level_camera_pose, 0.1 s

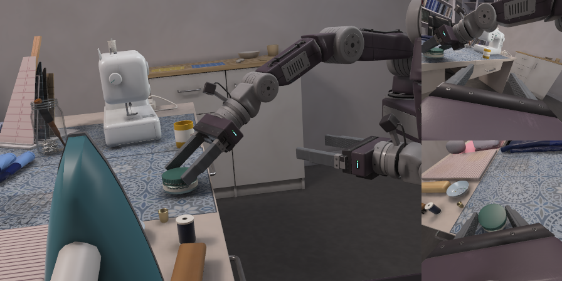R -93 291 833, -72 56 -40, -49 0 87, 72. L 207 279 884, -67 1 75, 75 -1 67, 96. Camera 333, -3 26 96, 100 10 0
R477573458428556460451500587072 L552570471433501575575499567096

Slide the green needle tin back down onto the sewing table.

R476574458427556460451499587062 L552570471434500575575499566096
